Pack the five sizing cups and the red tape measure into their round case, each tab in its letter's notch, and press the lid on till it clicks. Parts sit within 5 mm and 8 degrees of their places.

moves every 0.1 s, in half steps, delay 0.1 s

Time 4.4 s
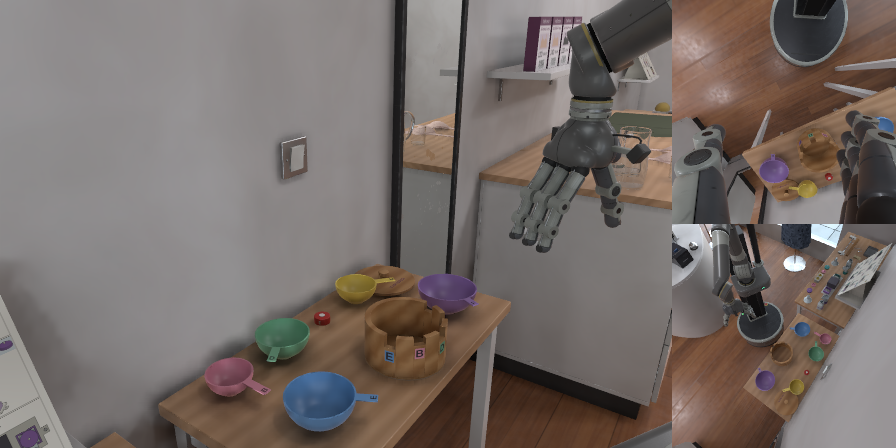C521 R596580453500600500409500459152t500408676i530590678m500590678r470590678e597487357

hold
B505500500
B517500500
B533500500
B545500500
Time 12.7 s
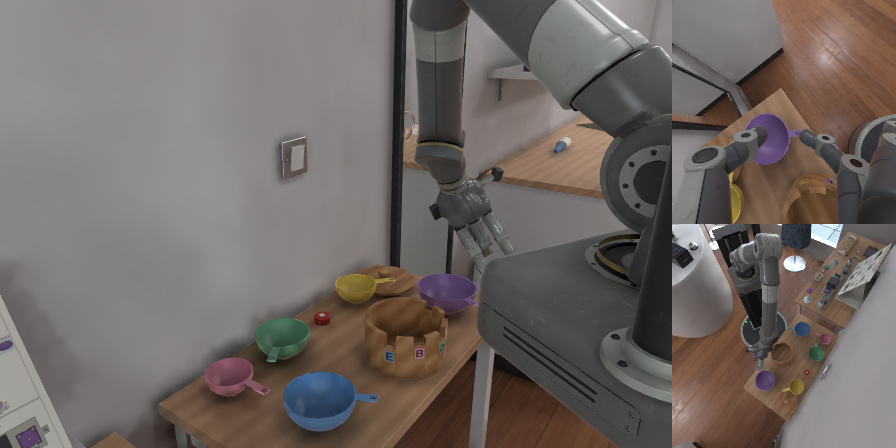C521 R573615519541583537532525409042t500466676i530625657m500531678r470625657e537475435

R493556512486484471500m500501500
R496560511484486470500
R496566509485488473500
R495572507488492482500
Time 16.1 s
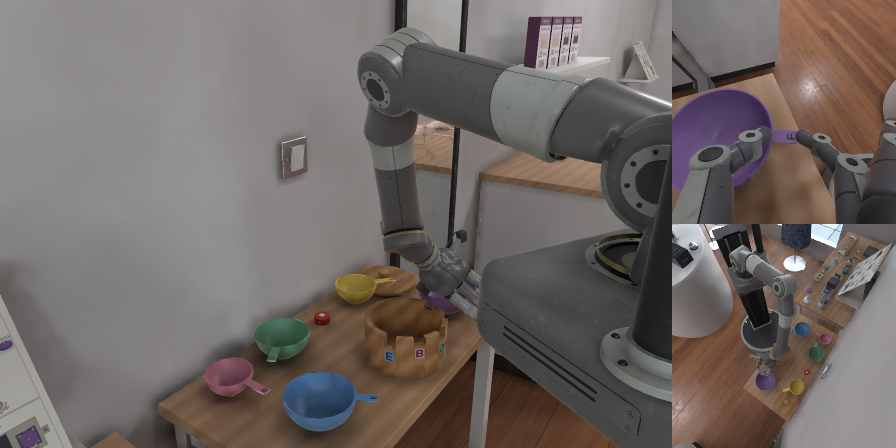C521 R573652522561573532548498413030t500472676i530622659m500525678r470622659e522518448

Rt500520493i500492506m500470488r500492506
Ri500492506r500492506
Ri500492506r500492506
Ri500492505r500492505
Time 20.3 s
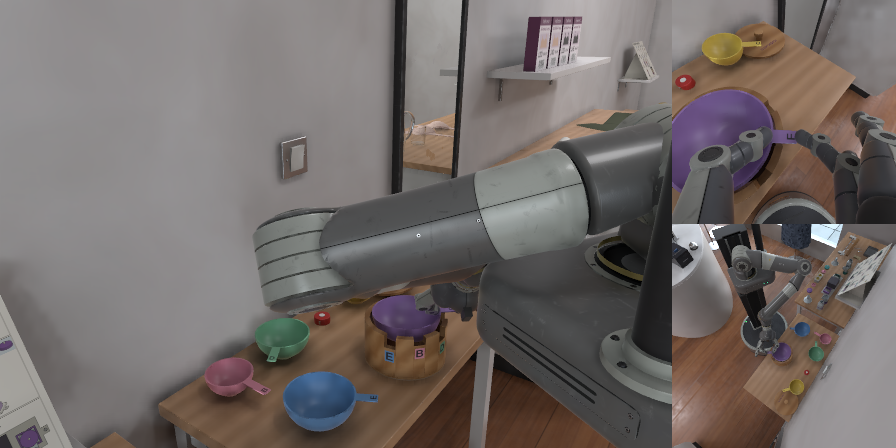C521 R555641492499574568600498504029t500473675i530596676m500525677r470596676e490560378

R503534499500500504500e502506518
R501534498e500494528
R500528500e498488527
R500520500e500494517
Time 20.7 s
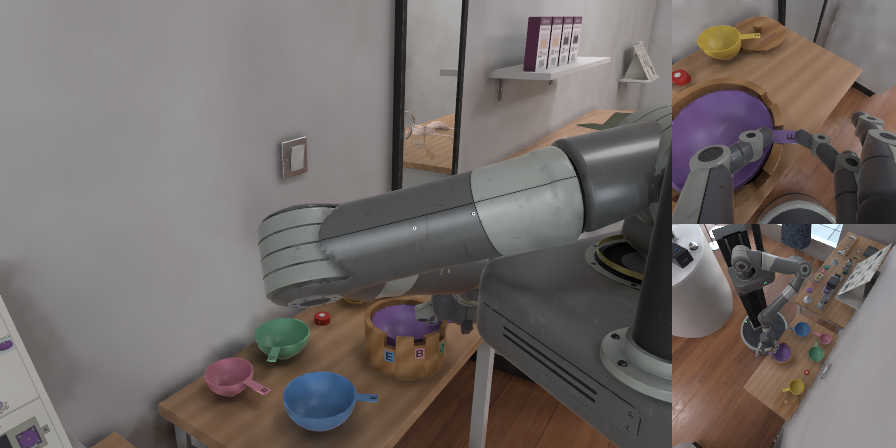C521 R555648491497573568600501504029t500473675i530596676m500525677r470596676e490560382

R500510500e501498509
R501504498
hold
hold
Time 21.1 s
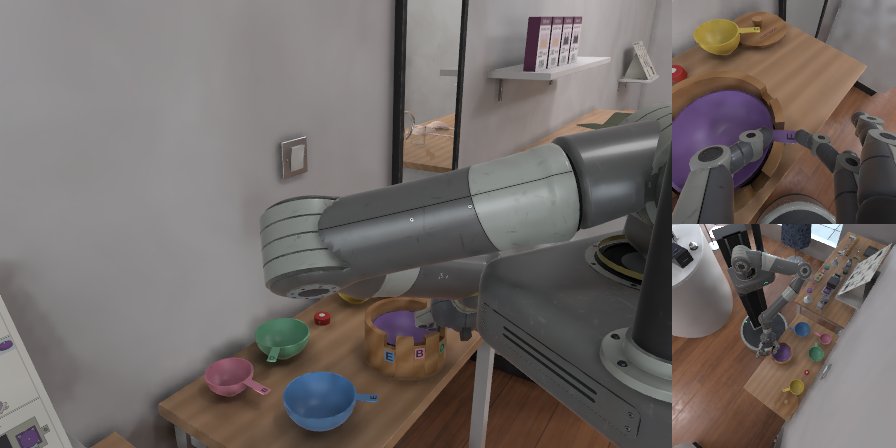C521 R555651491497573568600501504029t500473675i530596676m500525677r470596676e490559384

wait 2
R500502500t500510497m500485496
Rt500501500m500499500
Rt500498500m500501500
Rt500497500m500502499
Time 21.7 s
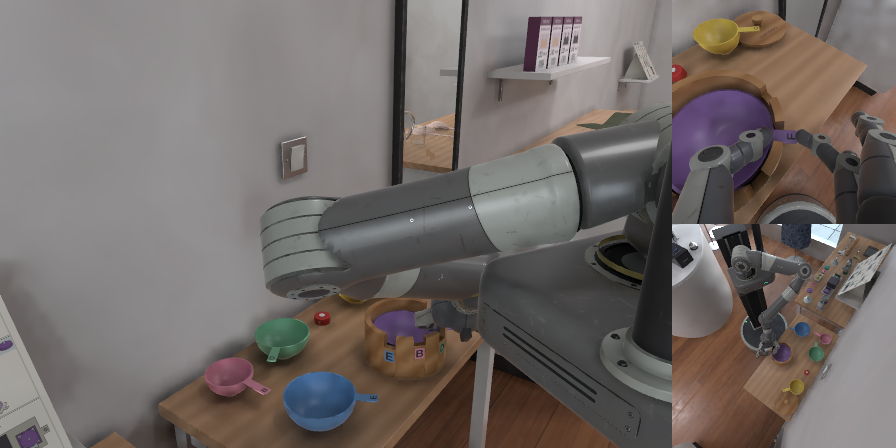C521 R555651491497573568600501504031t500472676i530596676m500526678r470596676e490559384

R502496501t500496500m500502499
R502492501t500492500i500508496m500507500r500508496
R500482500t500492500i500517490m500507501r500517490e500504485
R498468499t500495500i500517490r500520487e499504476
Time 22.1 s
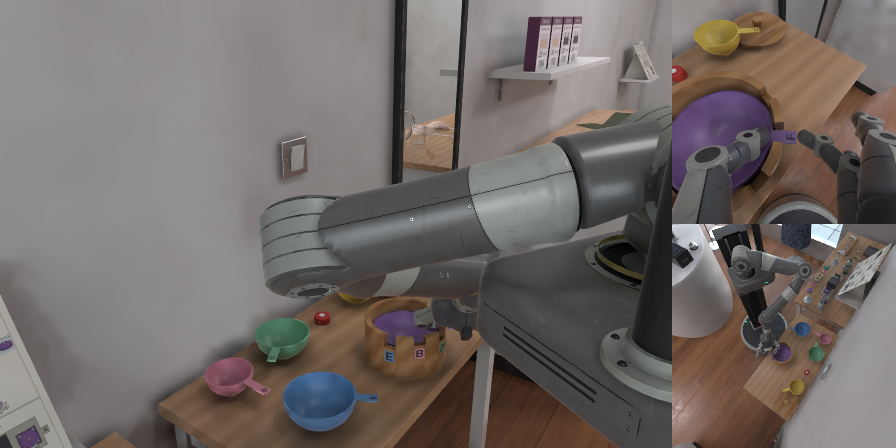C521 R555650491497573568600501504039t500467676i530598675m500530677r470598675e490559384

R497442497496500500500i500516489r500516489e490462494
R492422493489502500500i500513490r500512491
R482428484478502500500m500501500r500508494
R475446477468504498500i500505495r500505496
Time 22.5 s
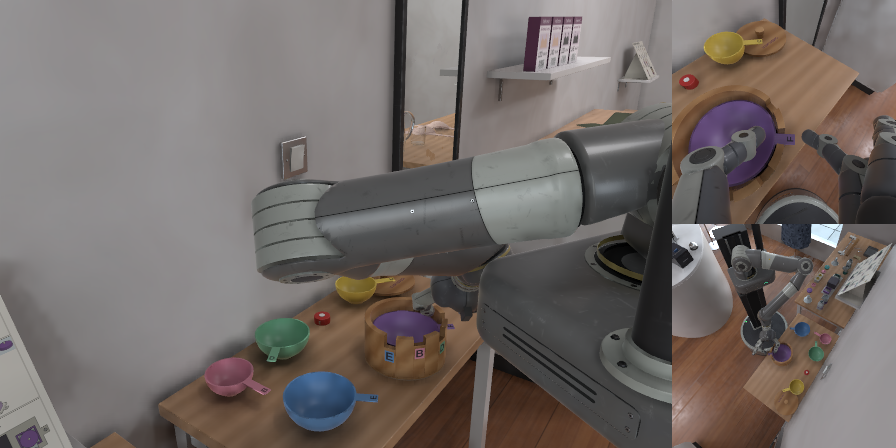C521 R554638490497576565600501503049t500463676i530619662m500535678r470620661e488551382

R469464470464504499500
R463478464462504498500i500502498
R459490458461504500500e516392519
R456496459461504500500
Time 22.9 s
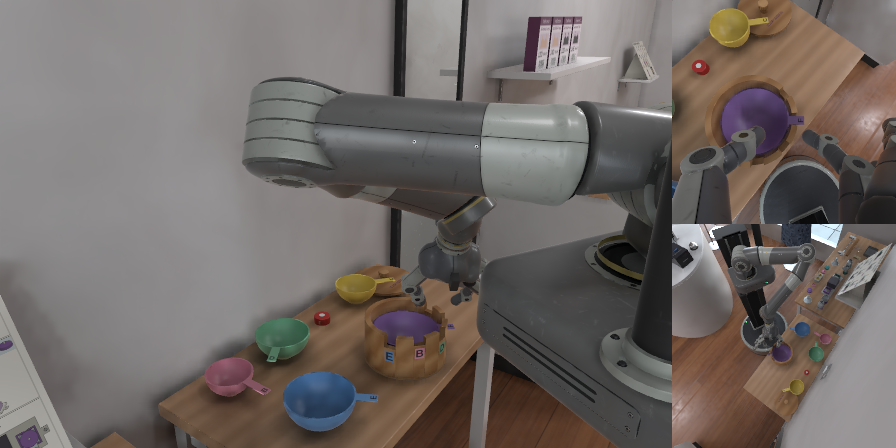C521 R547630483500590544600500500050t500463676i530624657m500535678r470625657e488525386

R456500459461502500500
R458502460461502500500
R458502460461504500500
R456502459461504500500
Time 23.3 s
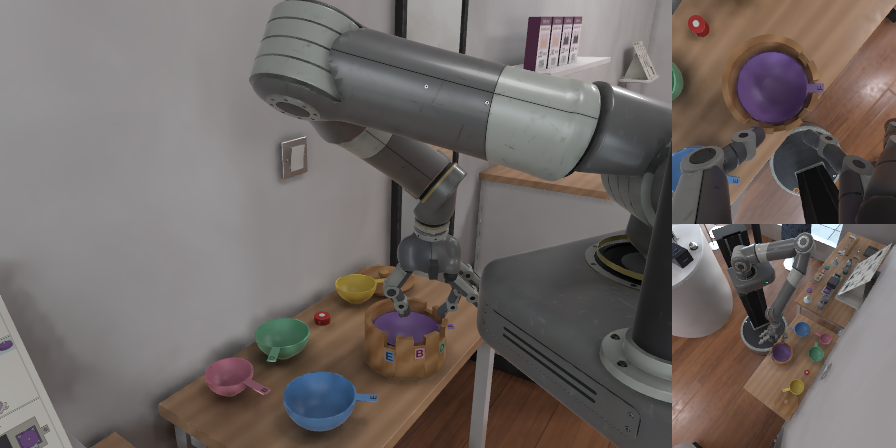C521 R538630473501598518600500498050t500463676i530625657m500535678r470625657e492509391

R456504459461504502500
R456504459461504502500e511492537
R458504460461504502500
R459506458462504502500
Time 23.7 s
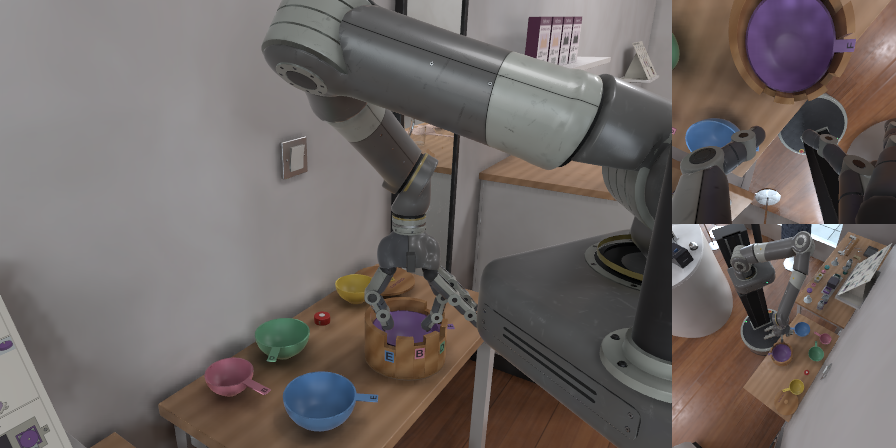C521 R529631463501599490600498494050t500463676i530625657m500535678r470625657e495504397

R459512458462504504500
R458518460462504504500
R459524462462504504500
R461532463461504506500
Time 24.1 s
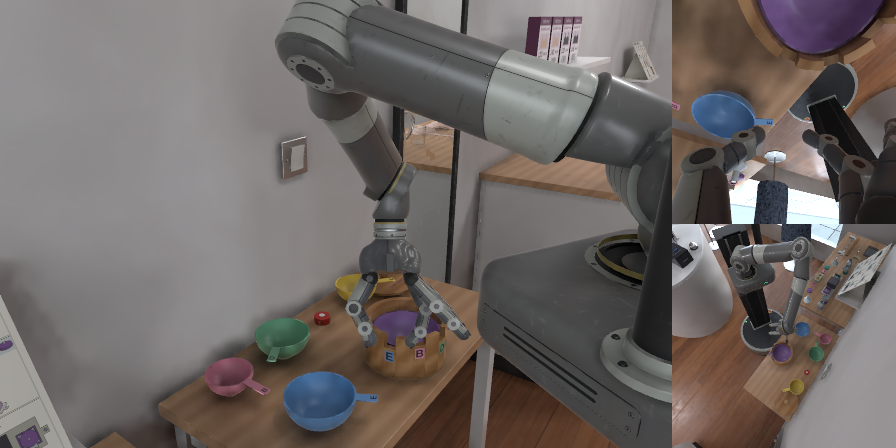C521 R520633453499593463600497491050t500463676i530625657m500535678r470625657e498504407

R465542464465504506500
R466550467473504504500
R474542473483502504500
R483528483e496526505
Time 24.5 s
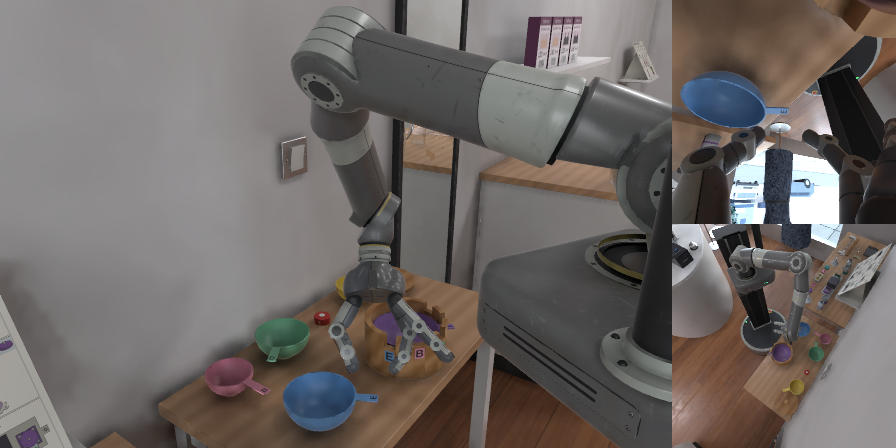C521 R512641444496580441599497489050t500463676i530625657m500535678r470625657e501513420

R493514491
hold
hold
hold
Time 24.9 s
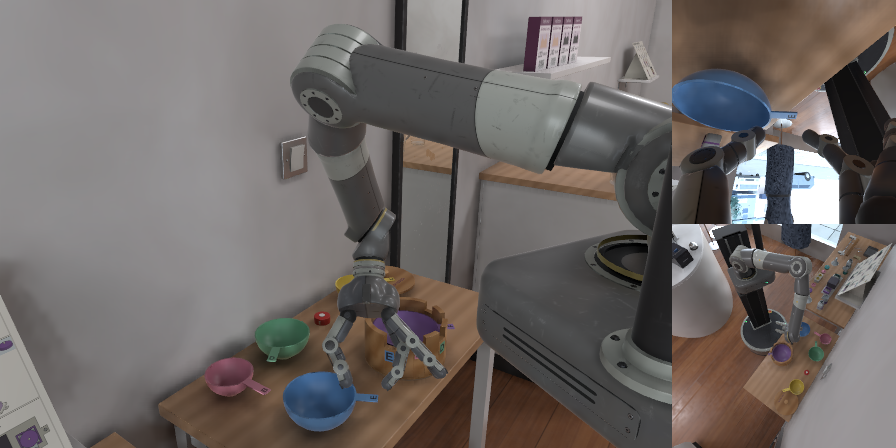C521 R510645441495579439599497489050t500463676i530625657m500535678r470625657e500516420

hold
R499510502
R499522502
R499530502
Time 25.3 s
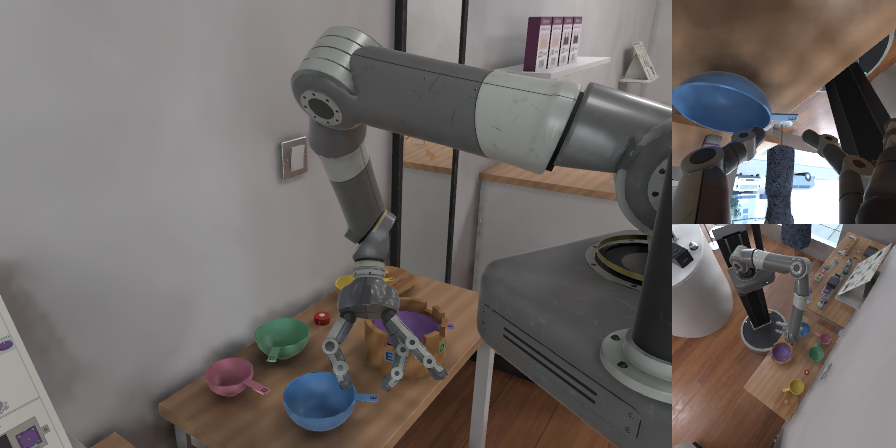C521 R510647442495579439599498489050t500463676i530625657m500535678r470625657e500517421

R500532500
R500526500
R500516500500502500500
hold
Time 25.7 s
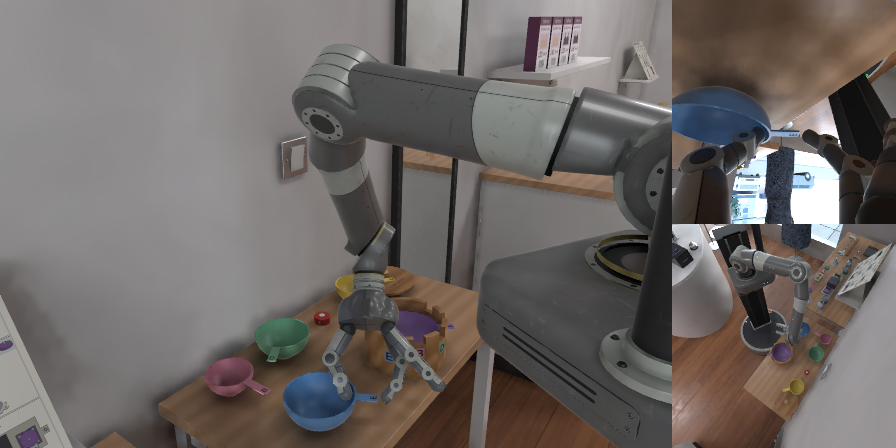C521 R510653442495579438599497489050t500463676i530625657m500535678r470625657e500522422

hold
hold
R500500500
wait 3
Rt500505500m500495500
R501500498
Rt500505500m500495500
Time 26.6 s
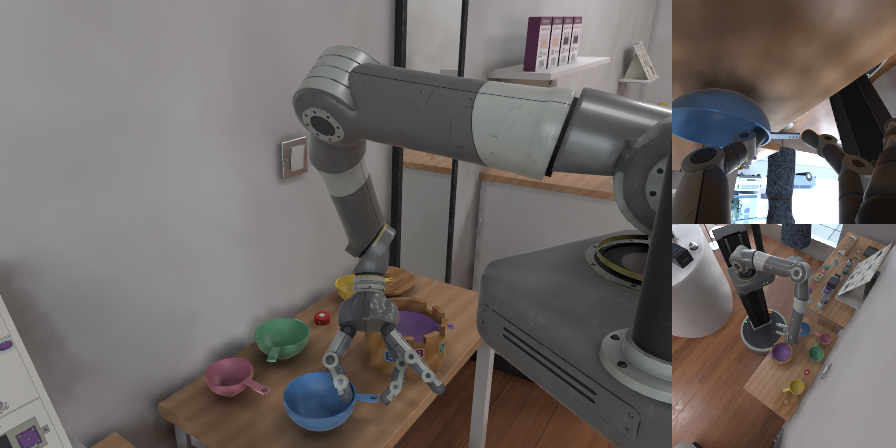C521 R510653442495579439599497488045t500465676i530625657m500533678r470625657e500523423

Rt500505500m500495500
Rt500501500m500495500
Rt500503499i500499501m500494498
Rt500509497i500494505m500486495r500497503
Rt500515495i500493506m500478492r500493506
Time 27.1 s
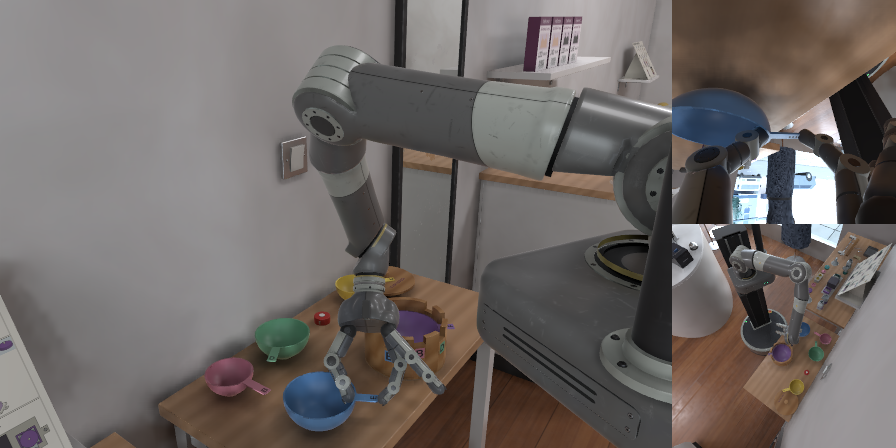C521 R510653442495579439599498488038t500467676i530624657m500529678r470624657e500523423

Rt500516495i500492506m500478492r500491508
Ri500492506m500477493r500492506
Ri500492506r500491506
Ri500492505r500494504
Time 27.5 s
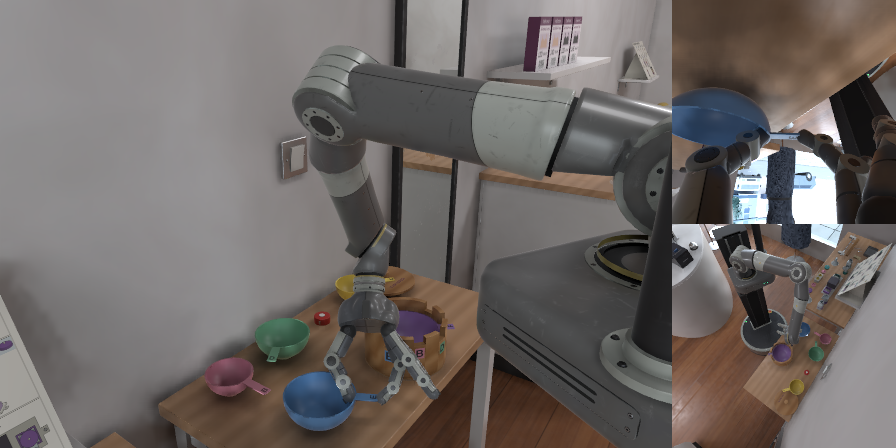C521 R510653442495579439599498488036t500469675i530614665m500528678r470612667e500523423

Ri500492505r500499501
Ri500492505
R500498500i500492505r500503498
R500494500i500492504
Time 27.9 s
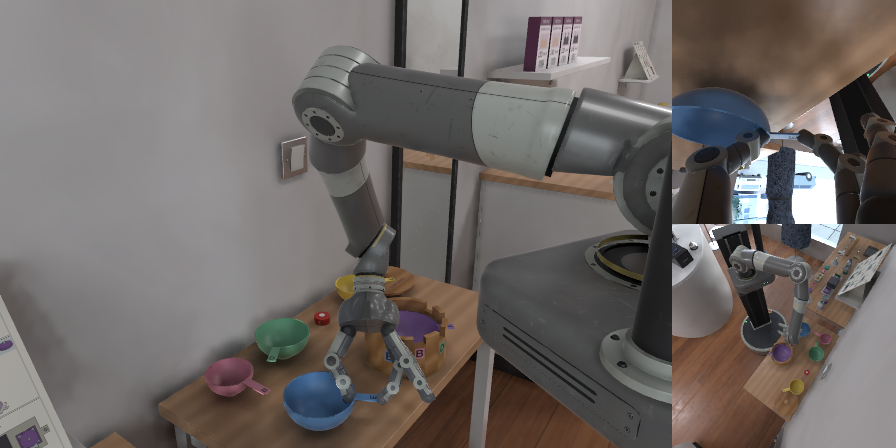C521 R510653442495579439599497488036t500469675i530604671m500528678r470607671e500523423

R500492500i500493504
R500488500i500494503
R500486500
R502482501
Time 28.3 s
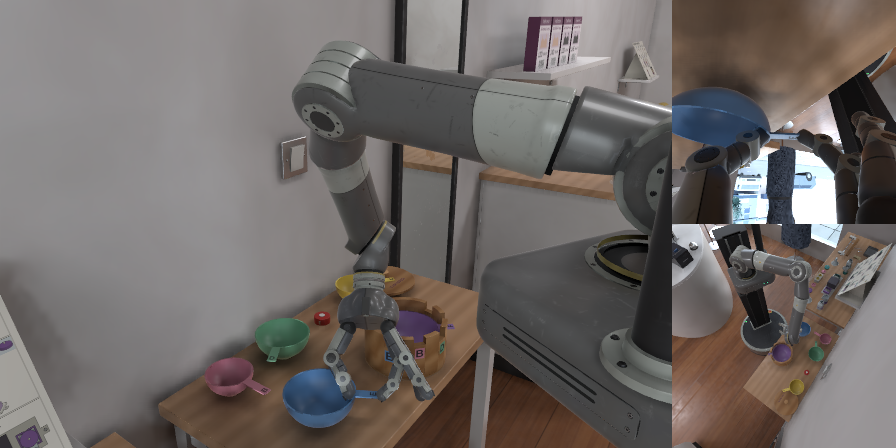C521 R510651442495579439599497488036t500469675i530596676m500528678r470606672e500521422

R504476501
R507464505500504500500
R515446506500514500500
R518440503500526500500e516446502
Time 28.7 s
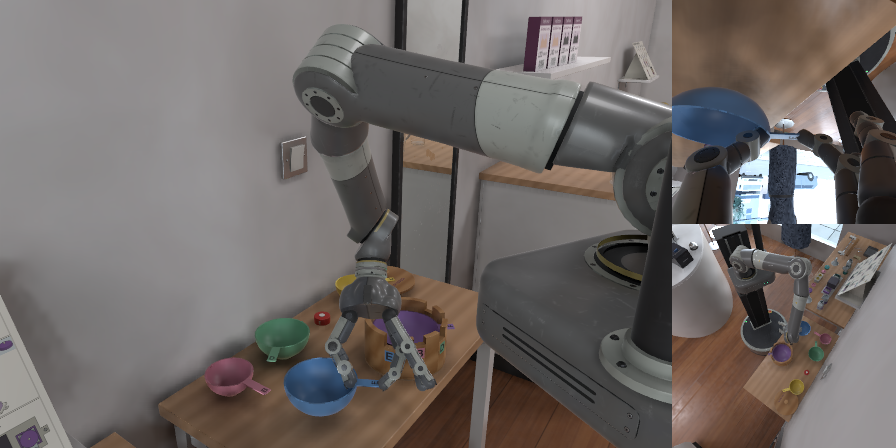C521 R511645442493579439599497485036t500469675i530595676m500528678r470606672e501516422

R517446496499532502500e517448500
R514454493497536501500
R513456494498538499500
R513460499500536500500
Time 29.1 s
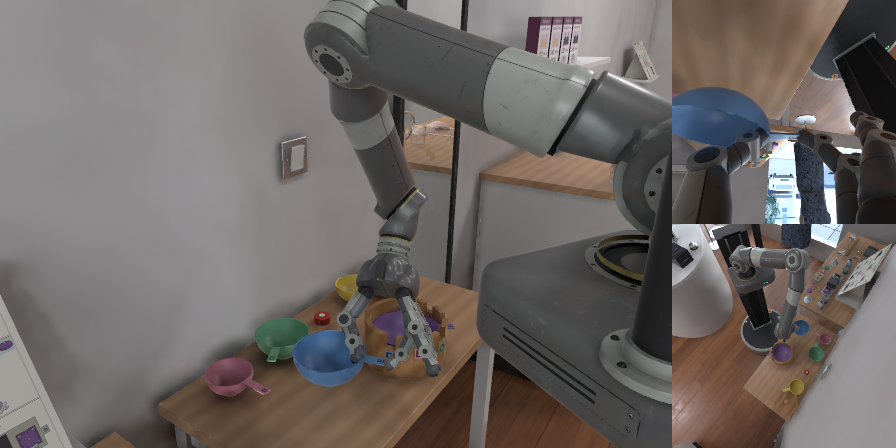C521 R514633442478579443592497460036t500469675i530595676m500528678r470606672e505504422

R514464501499536502500
R517472507499538502500
R519478512500538500500
R518484516500536500500
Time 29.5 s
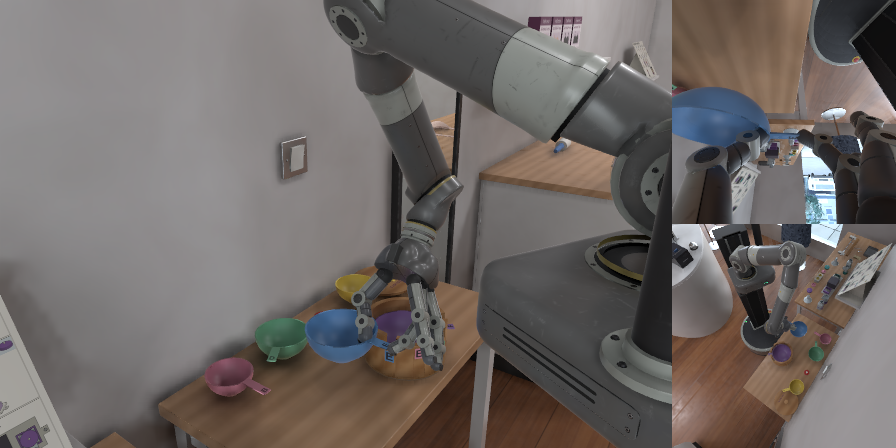C521 R517626443462579452576498435036t500469675i530595676m500528678r470606672e511494424

R517492517499536502500e519486516
R517498517499536502500
R515500521500536500500
R515498523500538500500
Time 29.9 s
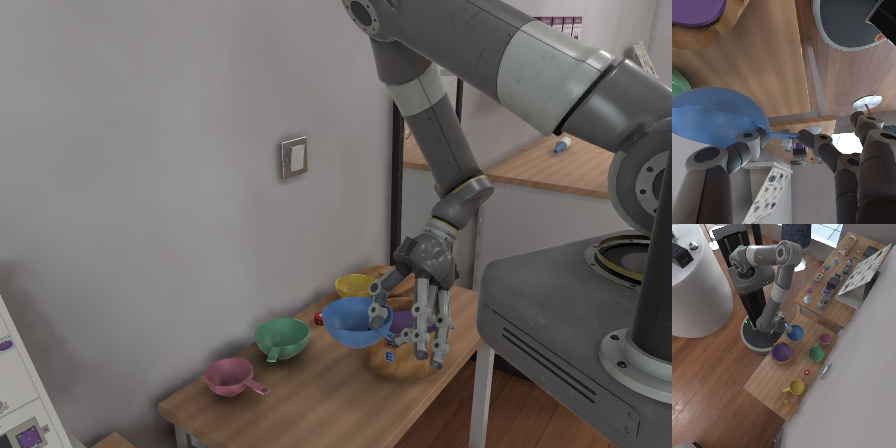C521 R520624447449579465555498417036t500469675i530595676m500528678r470606672e516490427

R515500523500538500500
R514500525500536500500
R510500528502538501500
R510500530502538501500
